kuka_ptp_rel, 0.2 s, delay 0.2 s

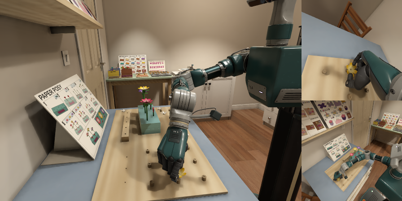R joints 74 -4 -86 84 62 -58 20, 447 298 37, -1 0 -100, 35 94 0, 16, tips 17 24 106, 17 67 107, 6 43 70, -10 41 63, -22 40 57. Torso joints 615. Base. Camera 490 691 404, 7 -94 -32, -100 -7 -3

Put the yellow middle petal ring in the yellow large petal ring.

PTP_REL {A1 2.57, A2 4.45, A3 2.12, A4 3.58, A5 3.75, A6 -1.83, A7 -1.66}
GRIP(15.0)
